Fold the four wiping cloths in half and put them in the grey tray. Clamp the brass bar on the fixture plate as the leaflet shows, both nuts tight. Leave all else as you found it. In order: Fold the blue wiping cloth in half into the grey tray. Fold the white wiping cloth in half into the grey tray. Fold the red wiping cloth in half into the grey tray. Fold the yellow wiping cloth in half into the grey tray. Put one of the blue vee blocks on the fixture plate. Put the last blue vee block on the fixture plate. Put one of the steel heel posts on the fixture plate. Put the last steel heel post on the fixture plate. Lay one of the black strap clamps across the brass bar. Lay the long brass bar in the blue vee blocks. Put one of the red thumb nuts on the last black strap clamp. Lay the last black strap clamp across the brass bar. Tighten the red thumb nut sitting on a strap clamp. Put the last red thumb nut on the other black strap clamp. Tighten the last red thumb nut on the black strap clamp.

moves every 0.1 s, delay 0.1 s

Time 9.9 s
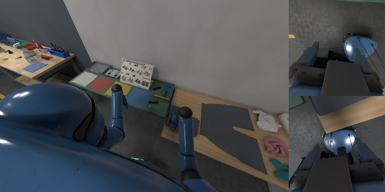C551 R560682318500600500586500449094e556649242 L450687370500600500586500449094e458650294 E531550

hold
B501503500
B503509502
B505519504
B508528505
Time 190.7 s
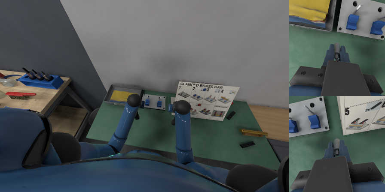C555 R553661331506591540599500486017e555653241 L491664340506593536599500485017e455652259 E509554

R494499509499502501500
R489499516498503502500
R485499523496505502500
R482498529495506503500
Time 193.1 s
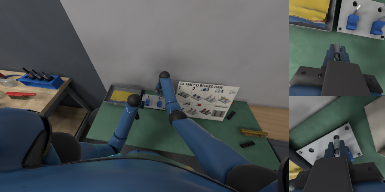C555 R537679377500600500589500455017e548625298 L491664340506593536599500485017e455652259 E509554

R500506500
R500502500
hold
hold
hold
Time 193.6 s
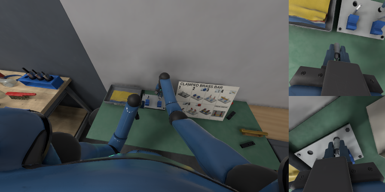C555 R537681377500600500589500455017e548626298 L491664340506593537599500485017e455652259 E509554

hold
R500500499
R500501499
R500502500500499501500
R500502500
R500502500
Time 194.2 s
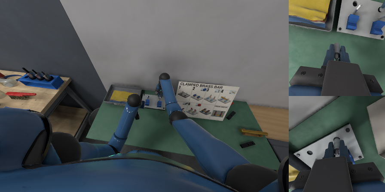C555 R538682377500600500590500456017e548626298 L491664340506593536599500485017e455652259 E509554

R499502500
R499502500
R500502500
R500503499
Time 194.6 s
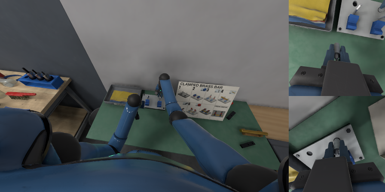C555 R537683377500600500590500456017e548626298 L491664340506593536599500485017e455652259 E509554

R500503499
R500503499
R500502500
R500503500
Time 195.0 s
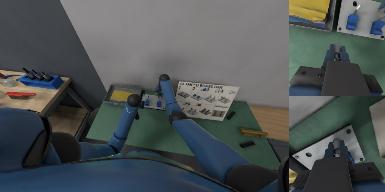C555 R537685377500600500590500456017e548626298 L491664340506593536599500485017e455652259 E509554

R500502500
R500502499
R500503499
hold
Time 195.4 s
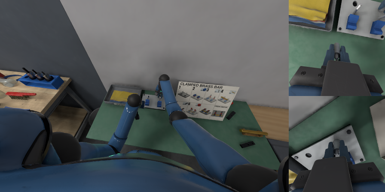C555 R537685377500600500590500456017e548626298 L491664340506593537599500485017e455652260 E509554

hold
R500502499
R500501499499500500519
hold
R500500499500500500500
hold
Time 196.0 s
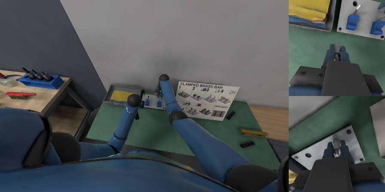C555 R537686377500600500590500456028e548625298 L491664340506593536599500485017e455652259 E509554

R500499500
hold
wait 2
R500496500
R500492500
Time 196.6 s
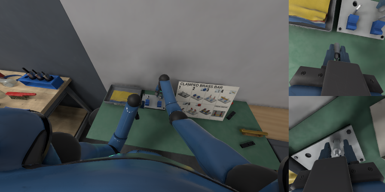C555 R537686377500600500590500456036e548626298 L491664340506593537599500485017e455652259 E509554

R500487500
R500482499
R500476499
R500474498
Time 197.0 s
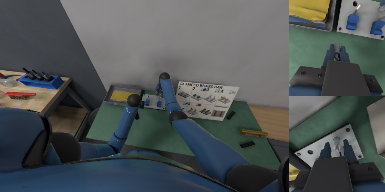C555 R537680377500600500590500456036e548626298 L491664340506593537599500485017e455652259 E509554

R500475494502499500500 L500499501
R501479487503497499504 L500499502
R503484478505495498500 L499498503
R504487470507493498508 L499497504
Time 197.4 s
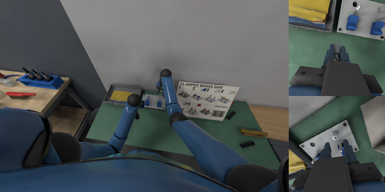C555 R538670374500600503591501458036e548628295 L491663340506593536599500485017e456652260 E509554

R505491463509492498500 L499497505
R507493460510492497510 L501497507499499500500
R510496460509492497500 L504497512499497499500
R513498461508492497500 L507496516498496499500
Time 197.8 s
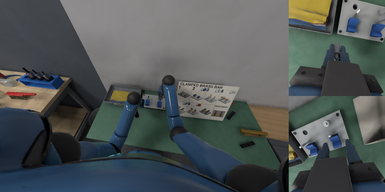C555 R540665360502599517595503468046e549641278 L491663343506593536599499486017e457652263 E509554

R517500461507493497500 L511496519497495499500
R520502462506494497503 L513496521496494499500
R520502464505495497500 L514497522495493499500
R519501467505495497500 L515497524495493499500
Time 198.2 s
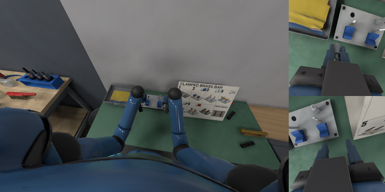C555 R547664342504596528598502479049e553649258 L495661351505595532600497493017e462649273 E509554

R515501474504496498500 L514497525495493499500
R510501482503497499500 L514498525495494499500
R506501490 L513500527494494499500
L513501528493494499500
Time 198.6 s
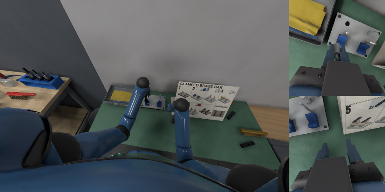C554 R553665331504594535599501486049e555652244 L501661362503597524600496504017e468643286 E509554

R500501499500500499500 L513501528493495500500
R500500500 L513502527493495500500
L511504523493496500500
L509507518494497500500
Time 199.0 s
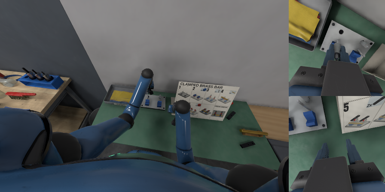C555 R554665330505593535599500486049e556653241 L507662374501599513599497513017e474633300 E509554

L506512512494498500500
L503516508495499500500
L501519505496499501500
L500519502497500501500
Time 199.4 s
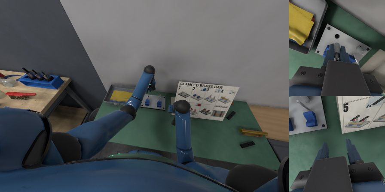C555 R554665330505593535599500486049e556653242 L510667380500600503599499517017e477626308 E509554

L500519500
L500518500
L500517500
L500514500
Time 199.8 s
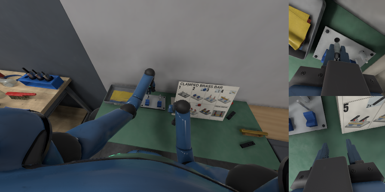C555 R554665330505593535599500486049e556653242 L510676381500600500599500517017e477625309 E509554

L500510500
L500506499
L500502499
hold
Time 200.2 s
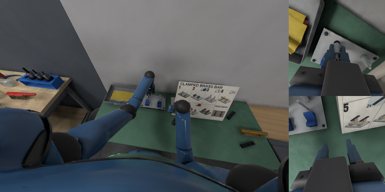C555 R554665330505593535599500486049e556653242 L510681381500600500599500517017e477626308 E509554

hold
L500500500499500500500
L500501500
L500502501
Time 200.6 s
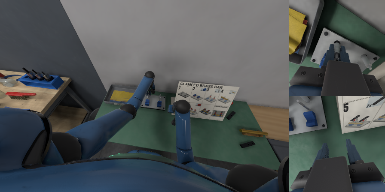C555 R554665330505593535599500486049e556653242 L510681381500600500599500517017e477625309 E509554

L500502500500500499500
L501501500
L501502500
L500502500
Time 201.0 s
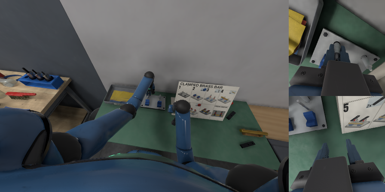C555 R554665330505593535599500486049e556653242 L510682381500600500599500517017e477625309 E509554

L500503500
L500503500
L500502500
L500502499
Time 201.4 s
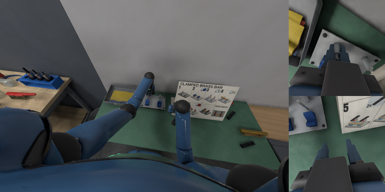C555 R554665330505593535599500486049e556653242 L510684382500600500599500517017e477625309 E509554

L500503499
L500503500
L500502500
L500503500
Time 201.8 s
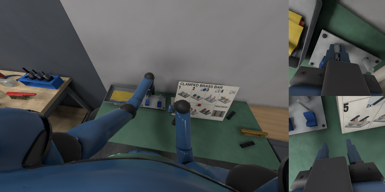C555 R554665330505593535599500486049e556653242 L510685382500600500599500517017e477625309 E509554

hold
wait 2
L500502500
L500501500499500500519
hold
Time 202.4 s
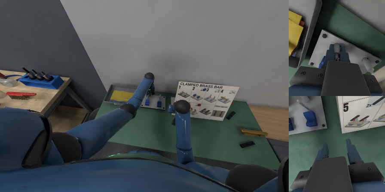C554 R554665330505593535599500486049e556653242 L510685382500600500599500517017e477625309 E509554

hold
hold
hold
L500499500
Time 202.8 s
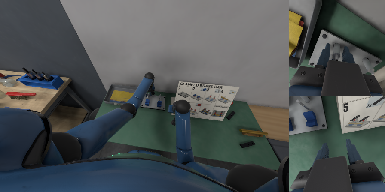C555 R554665330505593535599500486049e556653242 L510686382500600499599500517036e477625309 E509554

hold
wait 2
R500500500500499500500 L500497500
R500500500500497499500 L500492500
R500500499500495498500 L500486499
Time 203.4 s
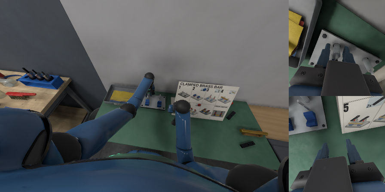C555 R554665330505593535599500486049e556653242 L510685382500600499599500517036e477625309 E509554

R500500499500493497500 L500482499
R500499500500491497500 L500478499
R500499500499489496497 L500474499
R500499500499489496500 L499476498501502500500
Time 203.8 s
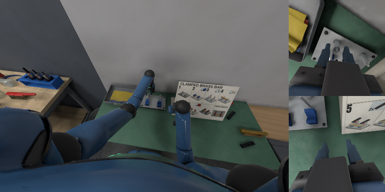C555 R554665330505593536600496497049e556653242 L510677381500600499599500517036e477625309 E509554

R499500500500488496500 L498480495502505500503
R500500500500487495500 L496485490503508501500
R500500499499486494500 L494489487504511501504
R500499499499485494500 L493493484505514501500
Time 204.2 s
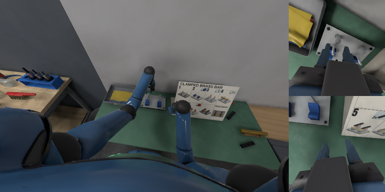C555 R554665330505593536598489515046e556653241 L509668379500600502600500510039e476627307 E509554

R500499500499485494500 L492495482506516501500
R500500500499485494500 L493496482506517501500
R499500500499485494500 L493497482505517501504
R500500500499485494500 L493497482505516501500
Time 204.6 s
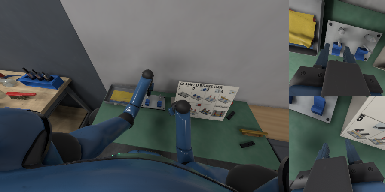C555 R554665330505593535591481538046e556653242 L506666372501599511599501486040e473635298 E509554

R500500500499484494500 L493497482506516502500
R500500499499484495500 L493498482505516502500
R500500499499485495500 L493499482504516503500
R500500500500485494500 L493500483504517504500
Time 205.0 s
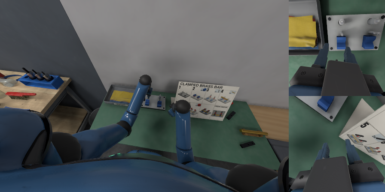C555 R554665330505594535577474558046e556653242 L503664364502598519592505462044e469642288 E509554

R500501500500485494500 L494501483504517504503
R500501500499485494500 L494501483503516504500
R500500500499485494500 L494501483503516504504
R500500500499485494500 L494501484504517505500
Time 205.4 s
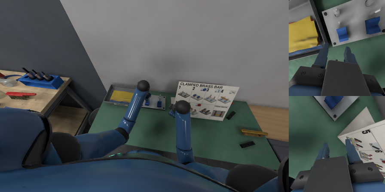C555 R554665330505593535559469575046e556653241 L500665356502597524579513441044e466646280 E509554

R500501500499485494500 L494502484504517505500
R500501500499485495500 L494502483503516504500
R500500500499485495500 L494501483503516504500
R500500500499485494500 L494501483503517505500
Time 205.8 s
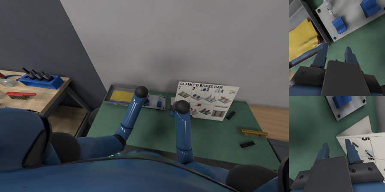C555 R554666330505594535537466586046e556653242 L498665349502596529561522424048e462649272 E509554

R500501500500486494500 L494501484504516505503
R500501499500487495500 L495501486503514504500
R500500499499489496500 L496501487502512503500
R500500500499492497500 L497501491502509502500
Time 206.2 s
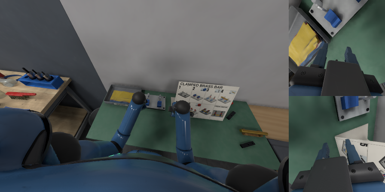C555 R554666330505593535515464592046e556653241 L495666342503594534539530413048e458651263 E509554

R500500500500495498500 L498501494501506501500
R500500500500497499500
hold
L500500500500500501500
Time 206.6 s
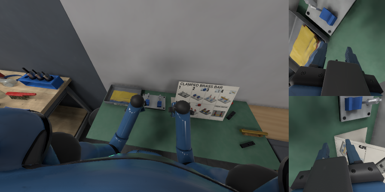C555 R554666330505593535505465593046e556653241 L494666339505594535530532410051e456652260 E509554

R500500500
hold
hold
B500499500
B500495500
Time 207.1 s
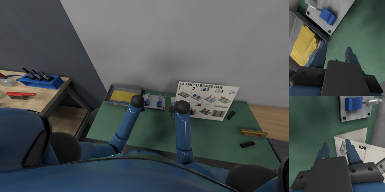C555 R554666330505594535505465593046e556653241 L494666339504594535529532410051e456652260 E509554

B499490500
B498484500
B498479500
B498474500
